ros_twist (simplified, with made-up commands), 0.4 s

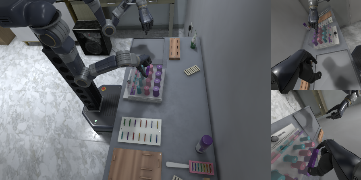R 447 -130 151, 44 -8 -90, 11 99 -3, 46, tips 16 6 124, 15 89 126, 6 45 63, -10 42 56, -22 42 51. L 417 190 182, 0 0 -100, -41 91 0, 18, tips 15 -24 124, 15 -70 126, 7 -43 74, -10 -41 66, -22 -39 60. Base. Camera 529 -756 881, -15 55 -82, 99 9 -12

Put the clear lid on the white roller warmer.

right_twist: {linear: {x: -0.011, y: -0.007, z: -0.014}, angular: {x: 0.01, y: -0.01, z: 0.00}}
right_gripper: {position: 0.031}
right_thumb: {thumb_x: 0.000, thumb_y: 0.000, thumb_z: 0.000}
right_index: {index_x: 0.000, index_y: 0.000, index_z: 0.000}
right_middle: {middle_x: 0.000, middle_y: 0.000, middle_z: 0.000}
right_ring: {ring_x: 0.000, ring_y: 0.000, ring_z: 0.000}
right_little: {little_x: 0.000, little_y: 0.000, little_z: 0.000}
left_twist: {linear: {x: -0.001, y: 0.000, z: 0.000}, angular: {x: 0.00, y: 0.00, z: 0.00}}
left_gripper: {position: 0.018}
left_thumb: {thumb_x: 0.000, thumb_y: 0.000, thumb_z: 0.000}
left_index: {index_x: 0.000, index_y: 0.000, index_z: 0.000}
left_middle: {middle_x: 0.000, middle_y: 0.000, middle_z: 0.000}
left_ring: {ring_x: 0.000, ring_y: 0.000, ring_z: 0.000}
left_little: {little_x: 0.000, little_y: 0.000, little_z: 0.000}
cmd_vel: {linear: {x: 0.000, y: 0.000}, angular: {z: 0.000}}
